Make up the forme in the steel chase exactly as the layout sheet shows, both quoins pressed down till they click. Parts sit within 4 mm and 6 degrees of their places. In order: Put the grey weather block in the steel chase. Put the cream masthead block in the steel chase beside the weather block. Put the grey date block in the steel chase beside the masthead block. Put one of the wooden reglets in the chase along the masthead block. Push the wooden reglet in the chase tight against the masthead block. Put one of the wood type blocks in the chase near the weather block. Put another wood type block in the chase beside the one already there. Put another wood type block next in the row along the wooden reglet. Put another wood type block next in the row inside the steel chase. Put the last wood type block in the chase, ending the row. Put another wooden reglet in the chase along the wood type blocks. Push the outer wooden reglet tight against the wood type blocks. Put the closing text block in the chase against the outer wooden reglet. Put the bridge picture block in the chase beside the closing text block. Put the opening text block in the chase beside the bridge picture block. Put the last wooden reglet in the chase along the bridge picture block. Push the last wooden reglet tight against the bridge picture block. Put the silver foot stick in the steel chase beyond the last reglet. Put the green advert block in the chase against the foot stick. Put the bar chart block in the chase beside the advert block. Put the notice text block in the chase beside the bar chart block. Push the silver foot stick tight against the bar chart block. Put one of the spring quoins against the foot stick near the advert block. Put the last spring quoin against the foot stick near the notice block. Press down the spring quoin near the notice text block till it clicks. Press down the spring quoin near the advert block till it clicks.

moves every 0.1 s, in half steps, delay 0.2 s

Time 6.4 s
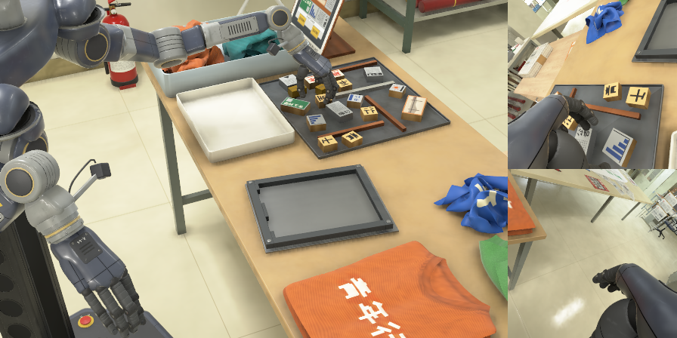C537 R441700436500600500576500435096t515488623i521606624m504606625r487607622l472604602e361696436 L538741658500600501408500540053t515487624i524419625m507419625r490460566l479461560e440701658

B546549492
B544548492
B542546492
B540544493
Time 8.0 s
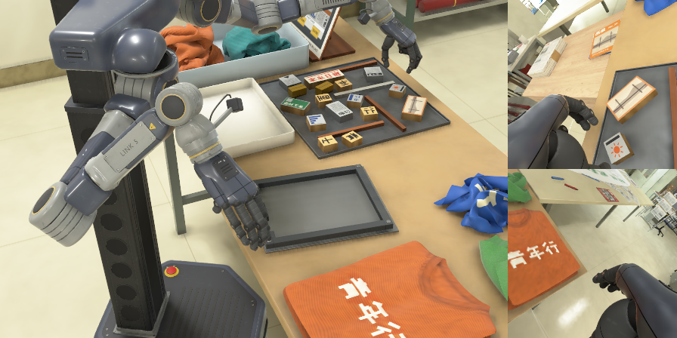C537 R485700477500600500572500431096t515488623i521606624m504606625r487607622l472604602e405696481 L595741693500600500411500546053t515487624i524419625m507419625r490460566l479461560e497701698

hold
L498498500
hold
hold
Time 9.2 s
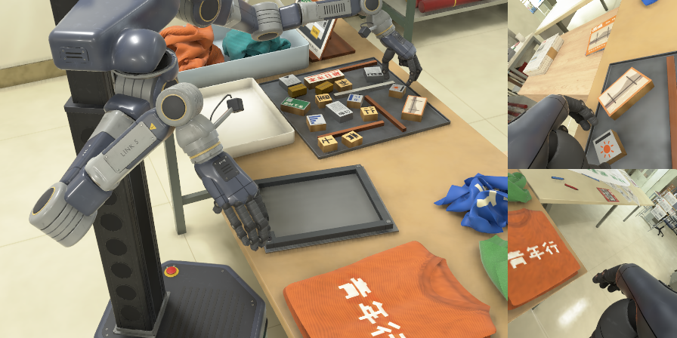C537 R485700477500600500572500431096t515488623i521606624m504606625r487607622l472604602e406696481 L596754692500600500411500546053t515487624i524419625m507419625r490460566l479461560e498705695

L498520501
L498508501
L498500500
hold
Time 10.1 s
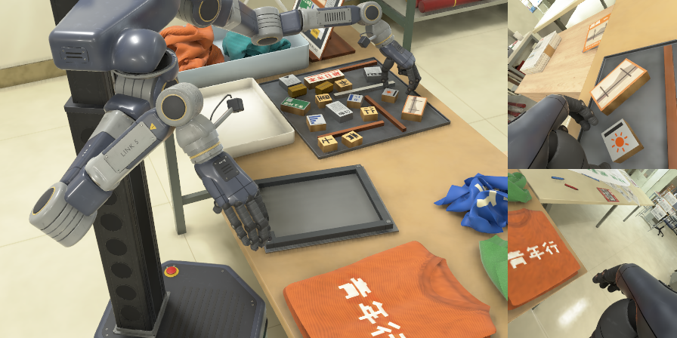C537 R485700477500600500572500431096t515488623i521606624m504606625r487607622l472604602e406696481 L596757692500600501411500546053t515487624i524419625m507419625r490460566l479461560e498707694

L498458500
L498472500
L498486500
hold
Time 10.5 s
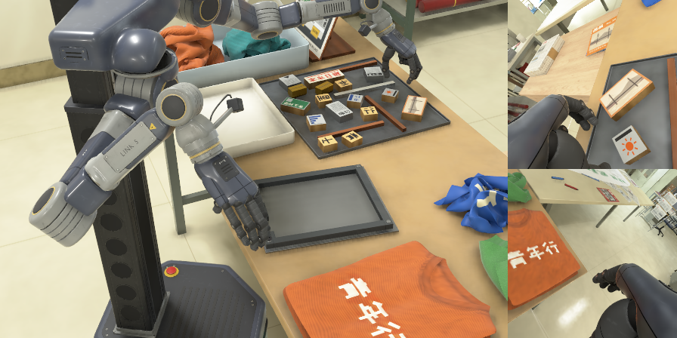C537 R485700477500600500572500431096t515488623i521606624m504606625r487607622l472604602e406696481 L596748692500600501411500546053t515487624i524419625m507419625r490460566l479461560e498703696

hold
hold
L491502494
L483510486498498500500
L474522473498496500500
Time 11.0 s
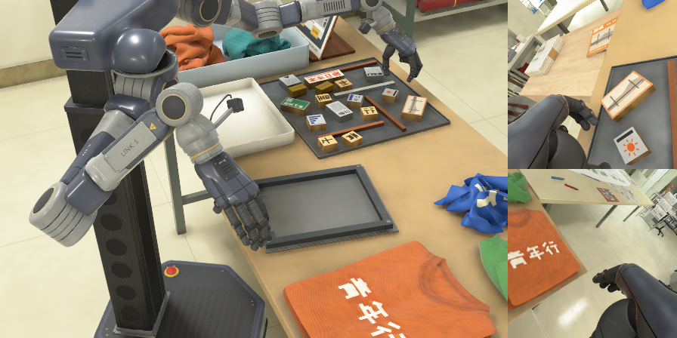C537 R485700477500600500572500431096t515488623i521606624m504606625r487607622l472604602e406696481 L595748691500600500411500546053t515487624i524419625m507419625r490460566l479461560e497704697

L467528467500496500500
L475534477500496500500
L490534491
L498528500
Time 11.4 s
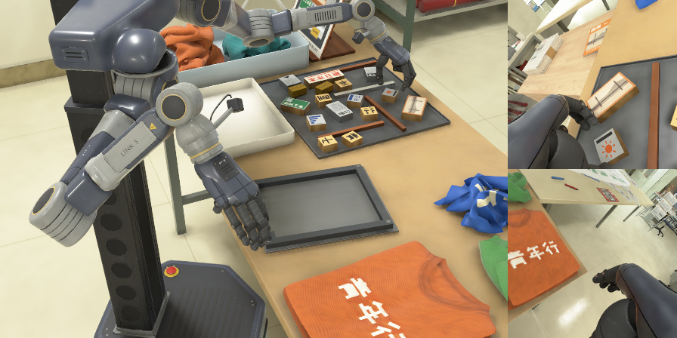C537 R485700477500600500572500431096t515488623i521606624m504606625r487607622l472604602e406696481 L590754686500600500410500543053t515487624i524419625m507419625r490460566l479461560e491711696

L500520500
L498508500
hold
hold
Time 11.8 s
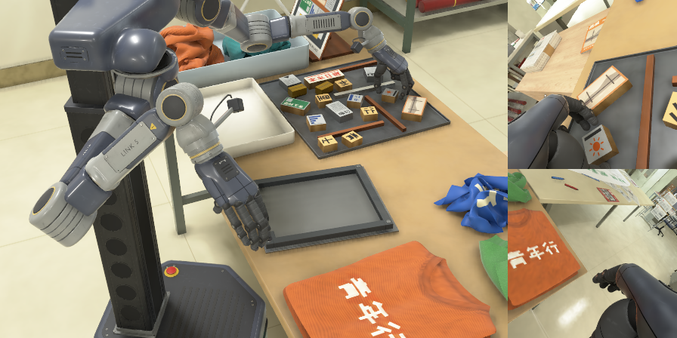C537 R486700477500600500572500431096t515488623i521606624m504606625r487607622l472604602e406696481 L590759685500600500410500543053t515487624i524419625m507419625r490460566l479461560e490713695

hold
Lt500495500i500504500m500504500
Li500505500m500505500
Lt500495500i500505500
Lt500496500i500505500m500505500
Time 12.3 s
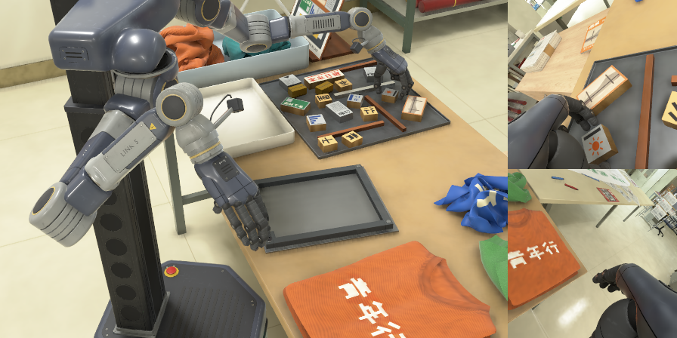C537 R485700477500600500572500431096t515488623i521606624m504606625r487607622l472604602e406696481 L590759686500600500410500543047t515484624i524422625m507422625r490460566l479461560e490713695

Lt500496500i500505500m500505500
Lt500496500i500505500m500505500
Lt500496500i500505500m500505500
Lt500499500i500501500m499500500
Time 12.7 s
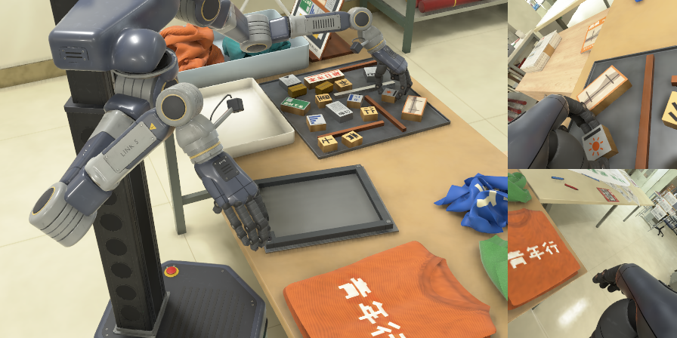C537 R485700477500600500572500431096t515488623i521606624m504606625r487607622l472604602e406696481 L590759686500600500410500543037t515481625i524429626m507428625r490460566l479461560e490713695

Lt500494499i500502499m499502499r500500499l500500499
Lt501489498i499504499m500503499r500500497l500500497
Lt501488498i499505499m500505499l501500497
Lt501488498i499507499m500506499r500500497
Lr500500497l501499498
Lm500506498l501500498
Lr500500497l500500498
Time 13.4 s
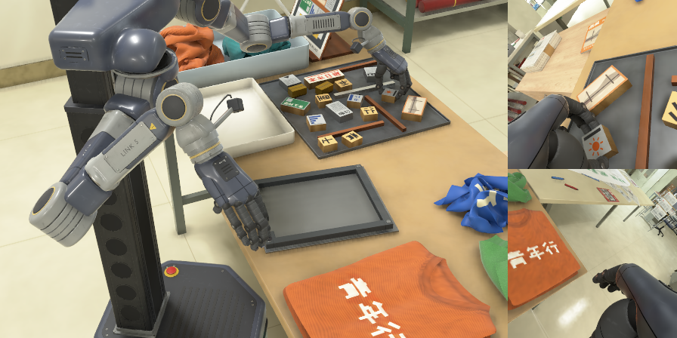C537 R485700477500600500572500431096t515488623i521606624m504606625r487607622l472604602e406696481 L590759686500600500410500543036t515479624i523428625m506428625r490460563l479461557e490713695

L498496500r500500497l500500498
L498484500
L498466500500502500500t500488498r500499497l500499498
L494436490500508500500e506474518
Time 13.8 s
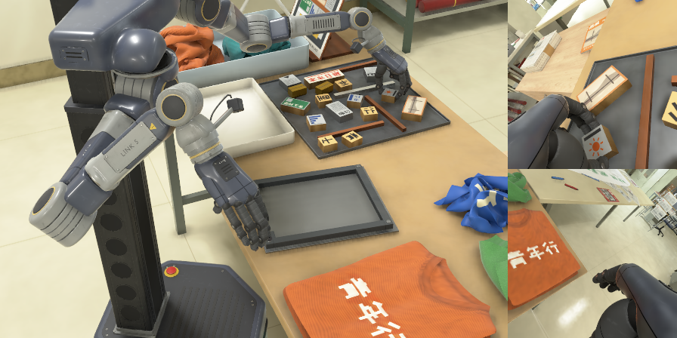C537 R485700477500600500572500431096t515488623i521606624m504606625r487607622l472604602e406696481 L589759685500600500410500543036t515479624i523429625m506429625r490460559l479460554e490712695

L488418474500518500500e507468522
L475434449500538500500r499499499l500499499
L464464426500554500500
L461484415500562500500
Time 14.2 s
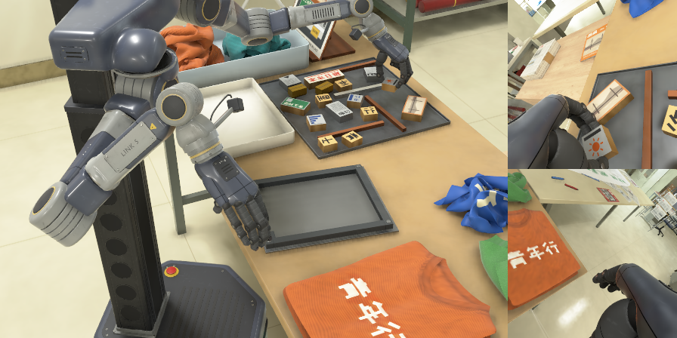C537 R485700477500600500572500431096t515488623i521606624m504606625r487607622l472604602e406696481 L588745681500600500415500552036t515479624i523429625m506429625r490459557l479459552e491708698

L461494413500564502500r500498499
L459498412500564502500
L459500414498564501500e527494484
L459500414498564501500e531490483
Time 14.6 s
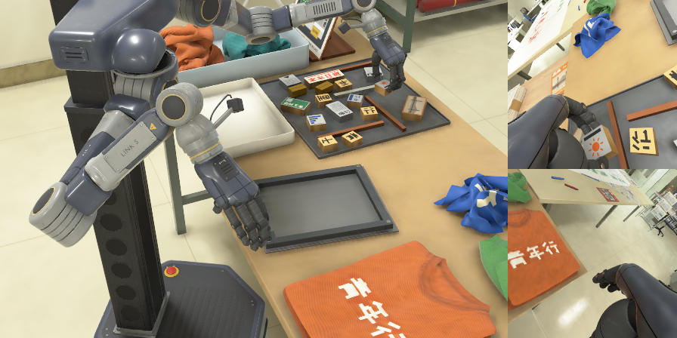C537 R485700477500600500572500431096t515488623i521606624m504606625r487607622l472604602e406696481 L579741663500600501448500585036t515479624i523429625m506429625r490458556l478458552e495708695

L461500415500562500500e535490475
L461500415500562500500e538490470
L460498416500564500500
L458498416500564502500
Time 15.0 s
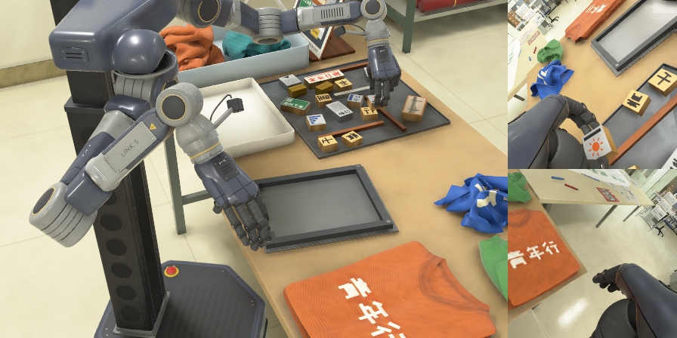C537 R485700477500600500572500431096t515488623i521606624m504606625r487607622l472604602e406696481 L571742644500600500494500600036t515479624i523429625m506429625r490457556l478458551e502706690

L459498414498562501500
L461498415498562500500
L460500416500562500500e547480443
L460500416500562500500e546478437
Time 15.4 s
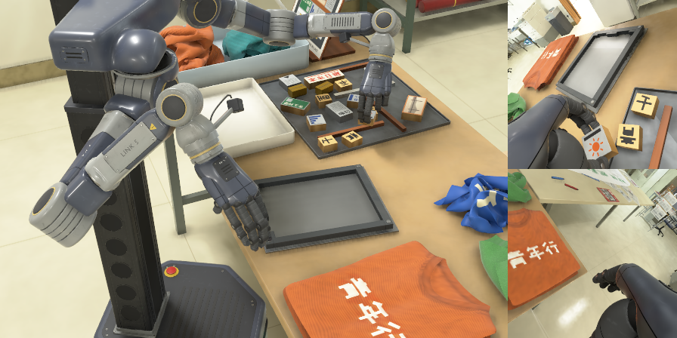C537 R485700477500600500572500431096t515488623i521606624m504606625r487607622l472604602e406696481 L562742624500600500542500591036t515479624i523429625m506429625r490457556l478458551e512704680

L460498416500562500500e544480428
L458498416500562500500e540480421
L460498416500562500500e535478414
L463504421500558502500e527478412
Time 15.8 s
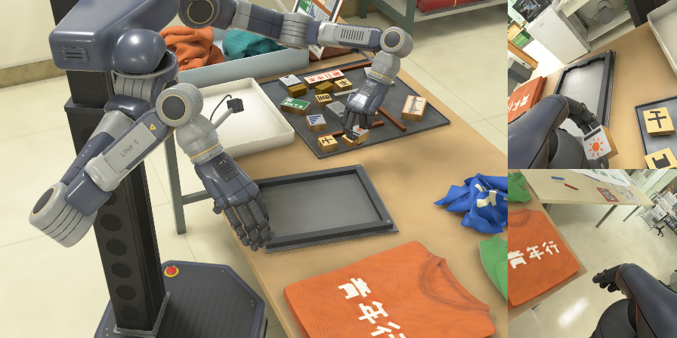C537 R485700477500600500572500431096t515488623i521606624m504606625r487607622l472604602e406696481 L553742605500600500580500560036t515479624i523429625m506429625r490457556l478458551e521699665

L467510430498550500500
L479520458498532500500
L491524487500512500500
L496516501500502500500
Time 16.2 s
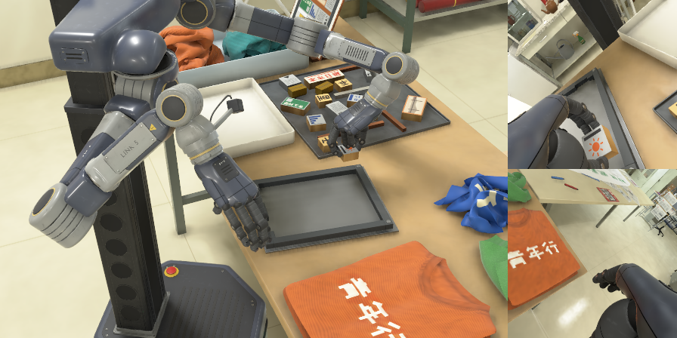C537 R485700476500600500572500431096t515488623i521606624m504606625r487607622l472604602e406696481 L546743588500600500597500523036t515479624i523429625m506429625r490457556l478458551e525696648

hold
hold
hold
L499512498
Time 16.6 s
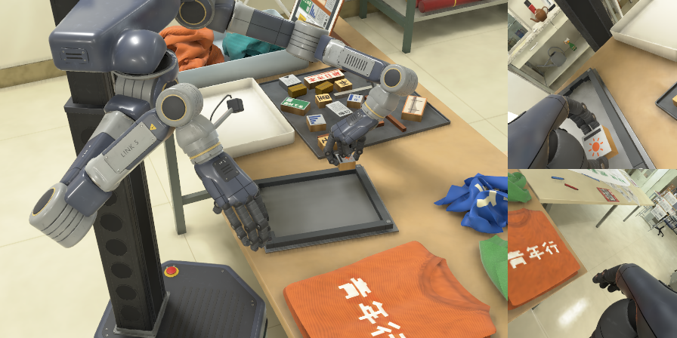C537 R485700477500600500572500431096t515488623i521606624m504606625r487607622l472604602e406696481 L545746588500600500598500520036t515479624i523429625m506429625r490457556l478458551e525697648

L499526496
L499534496
L498536500
L497534503
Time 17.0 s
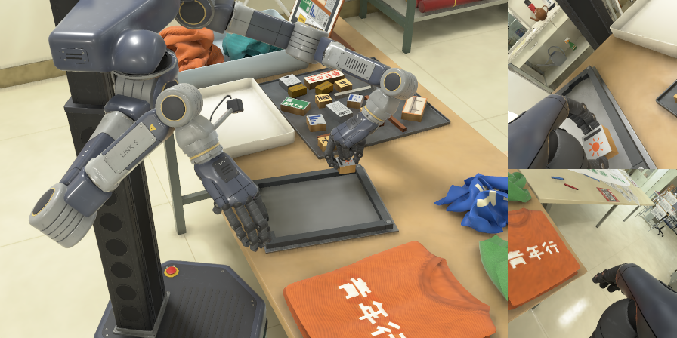C537 R485700476500600500572500431096t515488623i521606624m504606625r487607622l472604602e406696481 L545750587500600500598500520036t515479624i523429625m506429625r490457556l478458551e524698646

L499530506
L499518506
L496506507
hold
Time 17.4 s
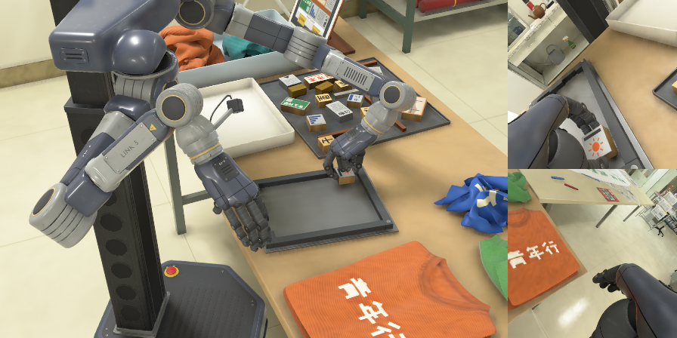C537 R485700477500600500572500431096t515488623i521606624m504606625r487607622l472604602e406696481 L545758587500600500598500520036t515479624i523429625m506429625r490457556l478458551e523701645

hold
Lt502488498l500500499
hold
hold
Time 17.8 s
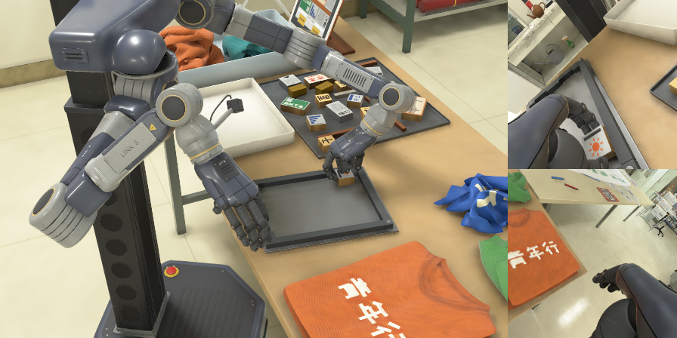C537 R485700477500600500572500431096t515488623i521606624m504606625r487607622l472604602e406696481 L545758588500600500598500520036t515479624i523429625m506429625r490457556l478458551e523701646

hold
L499498504
hold
L499500504
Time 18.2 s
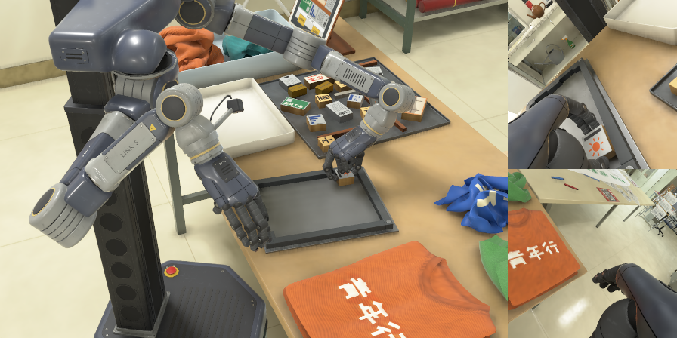C537 R485700476500600500572500431096t515488623i521606624m504606625r487607622l472604602e406696481 L545758588500600500598500520036t516479624i523429625m506429625r490457556l478458551e523701646

hold
hold
hold
Lt500494499i500503499m500503499
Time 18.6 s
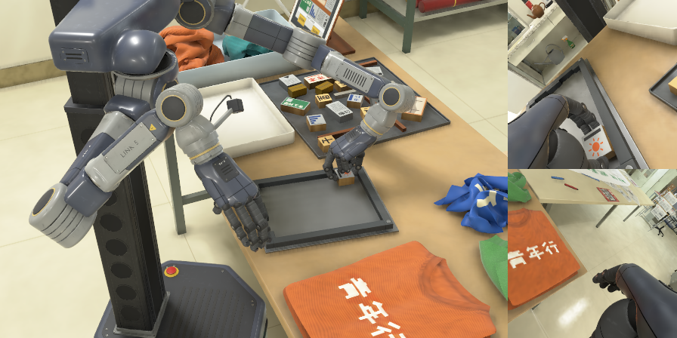C537 R485700476500600500572500431096t515488623i521606624m504606625r487607622l472604602e406696481 L545758588500600500598500520036t515479624i523429625m506429625r490457556l478458551e523701646

Lt501500500i500501500m500501500
Lt500502500i500498500m500499500
Lt500503500i500497500m500497500
Lt500503500i500496500m500496500
Lt500504500i500495500m500495500r500501502l500501501
Li500496500r500504504l501502505
Lr500501505l501501504
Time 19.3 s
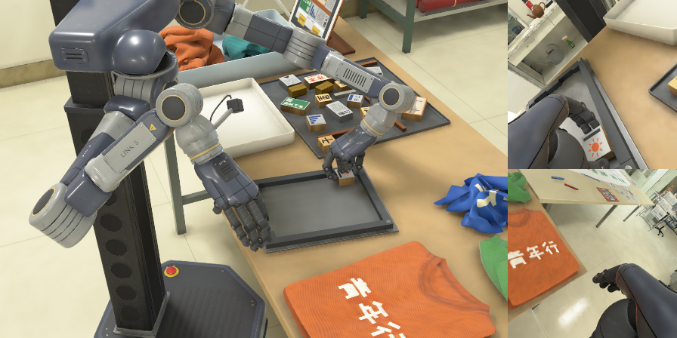C537 R485700477500600500572500431096t515488623i521606624m504606625r487607622l472604602e406696481 L545758588500600500598500520043t515483624i524425625m507425625r490457556l478458551e523701646

Lm500499500r500501503l501502504
Lr500499504l501501504
Ll500501504
Lt500503500r500499503l500499503
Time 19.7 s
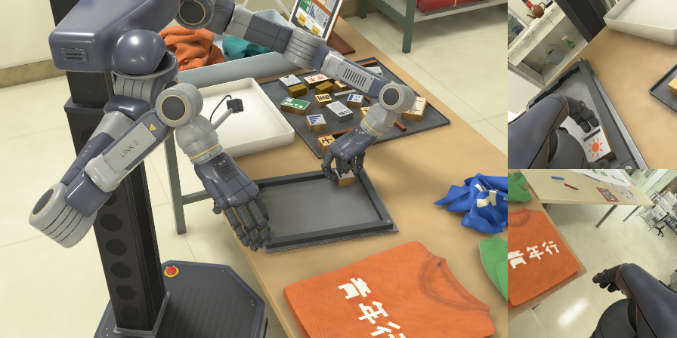C537 R485700476500600500572500431096t515488623i521606624m504606625r487607622l472604602e406696481 L545758588500600500598500520047t515484624i524422625m507422625r490459561l479461555e523701646

L500496502r500500502l500500502
L500492502
L499480504r500501501
L497462503r500501501e508482508
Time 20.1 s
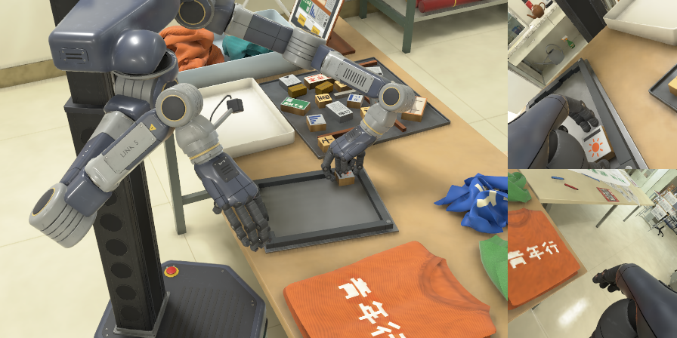C537 R485700477500600500572500431096t515488623i521606624m504606625r487607622l472604602e406696481 L545758588500600500598500520048t515484624i524422625m507422625r490459564l478461559e523701646

L498442518500494500500t500499500
L498428545500484500500
L498440578500470500500e491486597
L500470605500460500500e475488623
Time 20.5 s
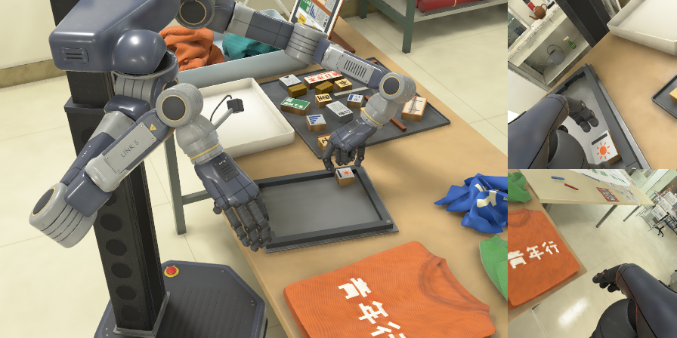C537 R485700476500600500572500431096t515488623i521606624m504606625r487607622l472604602e406696481 L545748591500600500597500524049t515486624i524422625m507422625r490460566l478461560e524698653

L498492619500454500500e457498628
L496500620500452502500e441510616
L496500620500452502500e431516601
L498500621500452500500e423516589
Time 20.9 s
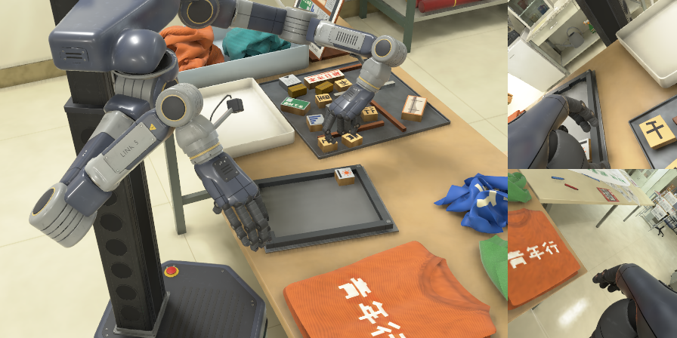C537 R485700477500600500572500431096t515488623i521606624m504606625r487607622l472604602e406696481 L545742614501600500585499553049t515485624i524422625m507422625r490460566l478461560e515698681

L498500619500452500500e422514576
L498498619500454500500e423512564
L498500621500454500500e423510554
L498500621500452502500e428504544
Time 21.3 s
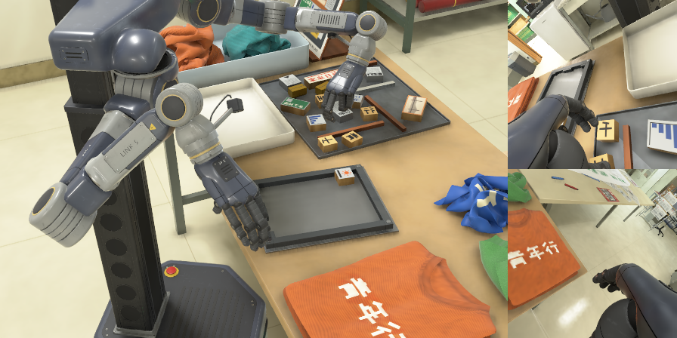C537 R485700477500600500572500431096t515488623i521606624m504606625r487607622l472604602e406696481 L545742640501600500560500580049t515485624i524422625m507422625r490460566l478461560e497701699

L500500619501452502500e434502536
L498500619502454500500e440500529
L498500619500454500500e443496525
L498498619500452500500e450494521
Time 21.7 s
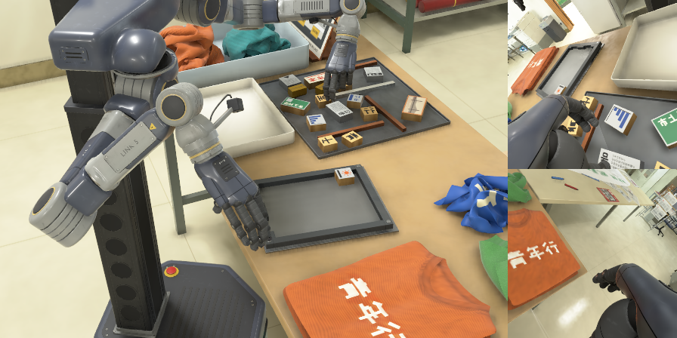C537 R485700477500600500572500431096t515488623i521606624m504606625r487607622l472604602e406696481 L545742667500600500527501596049t515485624i524422625m507422625r490460566l478461560e481702707

L498498619502452500500e459492517
L498498619502452500500e466488514
L500504613502454499500e474488512
L498510604502458499500e481490510
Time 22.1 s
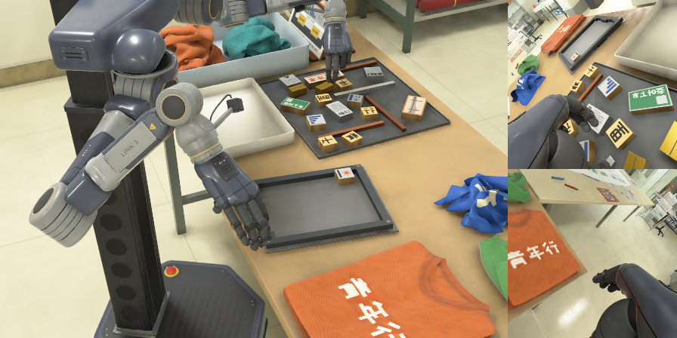C537 R485700477500600500572500431096t515488623i521606624m504606625r487607622l472604602e406696481 L545742694500600499490501599049t515485624i524422625m507422625r490460566l478461560e472700711

L498518578500470500500
L497528536500486500500
L500526508
hold
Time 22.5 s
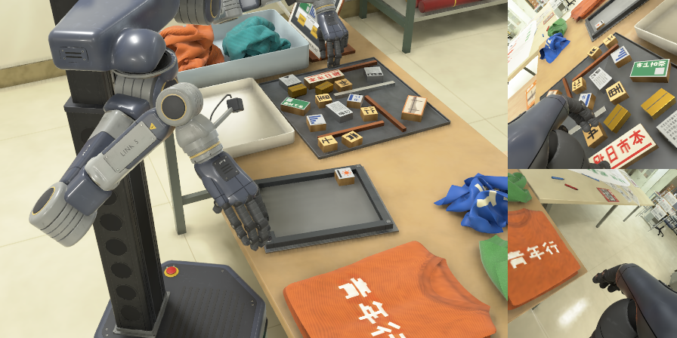C537 R485700477500600500572500431096t515488623i521606624m504606625r487607622l472604602e406696481 L545746714500600499463501593049t515485624i524422625m507422625r490460566l478461560e469700712

L499500498
hold
hold
hold
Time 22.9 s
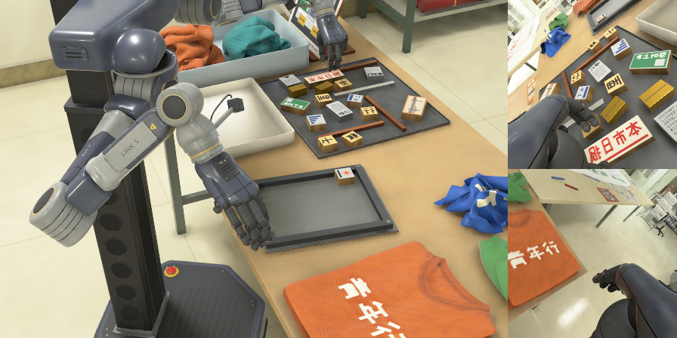C537 R486700477500600500572500431096t515488623i521606624m504606625r487607622l472604602e406696481 L545748714500600499463501593049t515485624i524422625m507422625r490460566l478461560e469700712

hold
L499500498
hold
hold
L498498500
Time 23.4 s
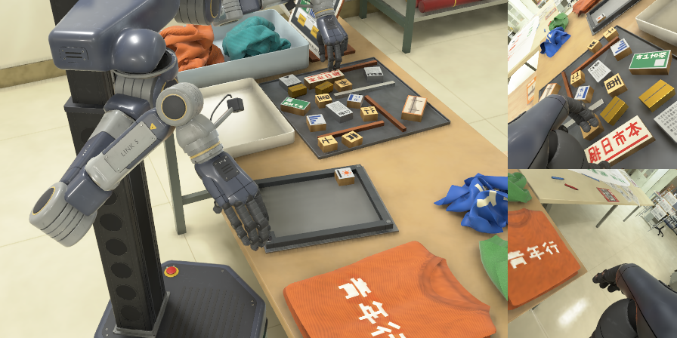C537 R485700477500600500572500431096t515488623i521606624m504606625r487607622l472604602e406696481 L545748714500600499463500593049t515485624i524422625m507422625r490460566l478461560e469700712

hold
L499500498t500499500i500501500m500501500
L499512498m499500500
L499526498
L499536498
L498540500
L498534500i500499500m501500500
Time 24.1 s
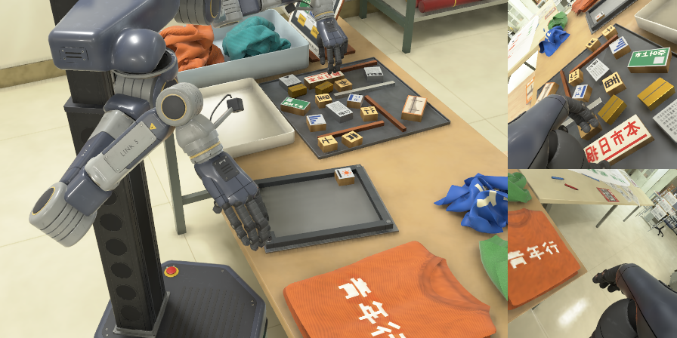C537 R485700477500600500572500431096t515488623i521606624m504606625r487607622l472604602e406696481 L545752714500600499463500593047t515485624i524423625m506422625r490460566l478461560e470703711

L496524499
L496512499
L498504500502500500500
hold
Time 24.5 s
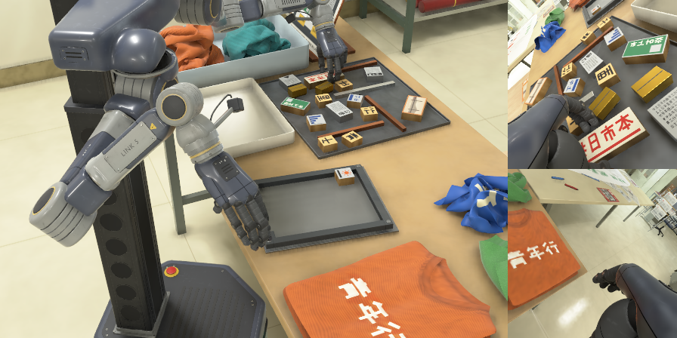C537 R485700477500600500572500431096t515488623i521606624m504606625r487607622l472604602e406696481 L545759714500600500463500593048t515484624i524422625m506422625r490460566l478461560e470705709

hold
L498504501t500496500i500504500m500504500
Lt500495500i500505500m500505500
Li500505500
